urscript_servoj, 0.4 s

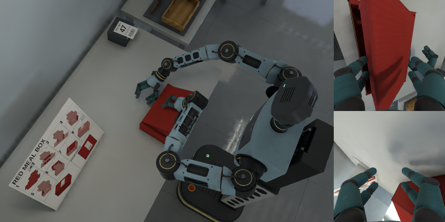R joints 78 15 -127 48 -1 32 -51, 615 -29 54, 24 71 -66, -82 -21 -53, 52, tips 19 -34 131, 19 34 131, -19 35 132, -19 -34 131. L joints 72 18 -91 108 49 -88 -92, 438 -14 145, 38 -1 -93, 93 -4 38, 89, tips 19 53 131, 19 -53 131, -19 -53 131, -19 52 132. Torso joints 741. Base. Camera 327 604 1594, 9 -38 -92, -87 -47 11
servoj([1.3596, 0.2684, -2.2103, 0.8387, -0.0107, 0.5556, -0.8957]) # right
rq_move(137) # right
set_thumb([0.019, -0.034, 0.131]) # right
set_index([0.019, 0.034, 0.131]) # right
set_middle([-0.019, 0.035, 0.132]) # right
set_ring([-0.019, -0.034, 0.131]) # right
servoj([1.2542, 0.3112, -1.5896, 1.8784, 0.8609, -1.5405, -1.6050]) # left
rq_move(51) # left
set_thumb([0.019, 0.053, 0.131]) # left
set_index([0.019, -0.053, 0.131]) # left
set_middle([-0.019, -0.053, 0.131]) # left
set_ring([-0.019, 0.052, 0.132]) # left
set_torso([0.741])
set_base([0.000, 0.000, 0.0000])

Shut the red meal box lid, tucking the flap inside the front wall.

set_thumb([0.019, -0.035, 0.131]) # right
set_middle([-0.019, 0.034, 0.131]) # right
servoj([1.2015, 0.3012, -1.6117, 1.8019, 0.8827, -1.4783, -1.6534]) # left
rq_move(56) # left
set_thumb([0.019, 0.052, 0.131]) # left
set_index([0.019, -0.051, 0.131]) # left
set_middle([-0.019, -0.050, 0.131]) # left
